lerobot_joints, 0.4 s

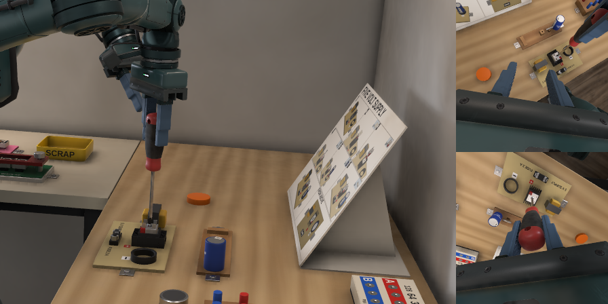R joints 114 25 -105 104 -69 81 42, 410 -57 1025, -1 0 -100, -54 84 1, 32. L joints 128 56 -119 138 -100 45 -138, 396 105 1049, 46 -46 -76, -71 -70 0, 50. Torso joints 382. Base. Camera 425 -1329 1346, 8 96 -26, 99 -7 7
{"right_j1.pos": 114.4, "right_j2.pos": 24.6, "right_j3.pos": -104.7, "right_j4.pos": 104.0, "right_j5.pos": -68.9, "right_j6.pos": 81.1, "right_j7.pos": 41.9, "right_grip.pos": 29, "left_j1.pos": 128.3, "left_j2.pos": 56.5, "left_j3.pos": -119.3, "left_j4.pos": 137.5, "left_j5.pos": -99.7, "left_j6.pos": 44.6, "left_j7.pos": -137.9, "left_grip.pos": 45, "t1.pos": 382.0, "forward.pos": 0.0, "left.pos": 0.0, "turn_left.pos": 0.0}

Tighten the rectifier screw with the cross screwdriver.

{"right_j1.pos": 119.0, "right_j2.pos": 23.2, "right_j3.pos": -110.3, "right_j4.pos": 104.1, "right_j5.pos": -64.9, "right_j6.pos": 76.8, "right_j7.pos": 94.2, "right_grip.pos": 18, "left_j1.pos": 128.4, "left_j2.pos": 56.5, "left_j3.pos": -119.3, "left_j4.pos": 137.5, "left_j5.pos": -99.4, "left_j6.pos": 44.6, "left_j7.pos": -138.1, "left_grip.pos": 45, "t1.pos": 381.1, "forward.pos": -0.2, "left.pos": 0.0, "turn_left.pos": 0.0}
